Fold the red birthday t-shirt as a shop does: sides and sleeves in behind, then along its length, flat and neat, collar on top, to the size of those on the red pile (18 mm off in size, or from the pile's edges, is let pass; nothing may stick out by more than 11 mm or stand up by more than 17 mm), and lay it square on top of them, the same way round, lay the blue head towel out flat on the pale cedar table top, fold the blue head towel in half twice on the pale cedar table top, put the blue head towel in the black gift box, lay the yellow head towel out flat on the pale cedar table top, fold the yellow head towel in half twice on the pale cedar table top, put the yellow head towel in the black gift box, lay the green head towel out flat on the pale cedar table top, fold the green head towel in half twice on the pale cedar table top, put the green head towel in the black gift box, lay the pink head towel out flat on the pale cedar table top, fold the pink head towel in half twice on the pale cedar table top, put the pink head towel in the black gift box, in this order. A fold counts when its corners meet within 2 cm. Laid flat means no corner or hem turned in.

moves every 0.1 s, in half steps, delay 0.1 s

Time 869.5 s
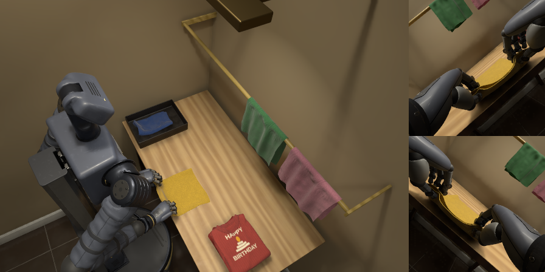C555 R473857392538586535562448559000t516544622i521558625m505558624r487554622l472555609e402782308 L456857424550586512416551480000t516458622i522443625m504442624r488446621l472444609e338801431

R500500500i500491497
Rm500497499
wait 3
Rt501509496
R502498501499500502500 L502498501
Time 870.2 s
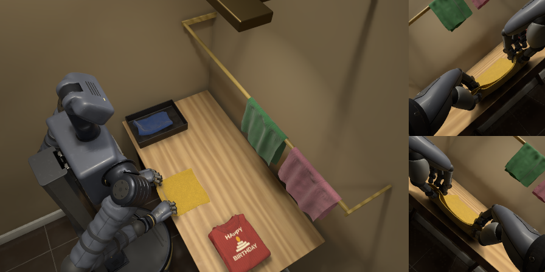C555 R473857392538586535562448559000t516544622i521558625m504557624r487553622l472555609e402782308 L456857424550586512416551481000t516457622i522443625m504442624r488446621l472444609e338801431

R505492503i499491497 L505494503500500504500t501491497
R511486505496500505500 L511486505499502506500m500502500e504506500
R516482508493498506500 L516480508498502508500e510514522
R521476512492498507500 L523476513498502510500e519520540
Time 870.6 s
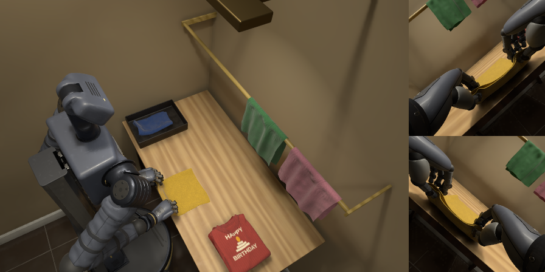C555 R474855392535587533564451560000t516543622i521557625m504557624r487553622l472555609e400782309 L457855425547587511415549481000t516457622i522443625m504441624r488446621l472444609e338801430

R527472517490498511500 L528474515496502514500t501490496i499508497m500503499r500501500e529524547
R531472519490498513500 L530474516497504516500
R532474517489496510500 L533474515497504516500
R534476518489496510500e501530540 L534476516497504516500
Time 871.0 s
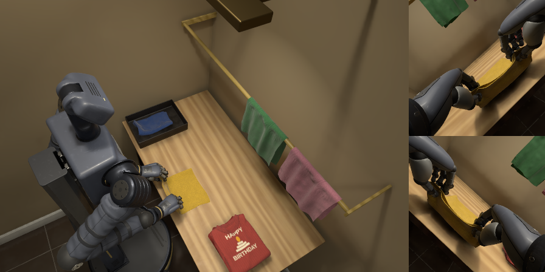C555 R480850396528592528566461564000t516543622i521557625m504557624r487553622l472555609e396784318 L463850428538592509410539482000t516457622i521443625m504442624r488447621l472444609e344806439

R535478519490498511500e515536534 L534478516498504514500
R537480520490498511500e527540528 L536480517498504514500
R537480520489498510500e537544524 L537480520495502515500
R537484520489496510500e549548518 L537482520497504516500
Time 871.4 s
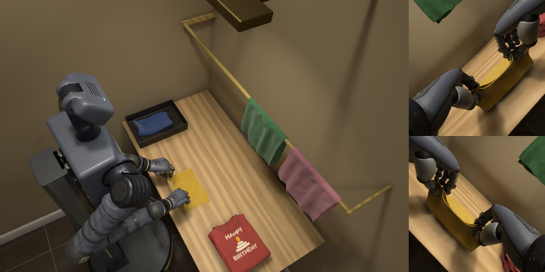C555 R487845400520596521567471569000t516543622i521557625m504557624r487553622l472555609e398792325 L470846431528596506406529483000t516457622i521443625m504442624r488447621l472444609e355812447

R537486520489496510500e560548513 L537486520498504514500
R537492520489498510500e567546507 L538492518498502514500
R535500519489498510500e573544505 L538500518498502514500e562510524
R535508519489498510500e577540505 L536506517498502514500e564506539
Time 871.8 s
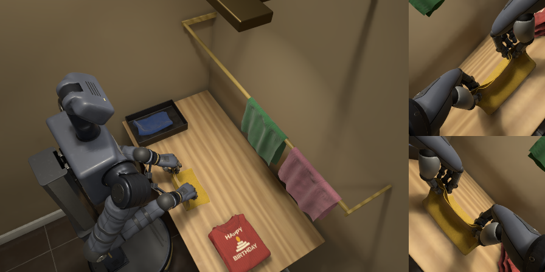C555 R495843404512598513567482572000t516543622i521557625m504557624r487553622l472555609e410802328 L477843435517598503403518485000t516457622i521443625m504442624r488447621l472444609e368815452

R535514521490498511500e580534504 L535514519498502514500e561502539
R534518518491498509500e578526499 L534518518499502513500e552500526
R528520515492498507500e571520494 L528520515498500510500
R522518510493500506500e559512492 L522518510498500508500
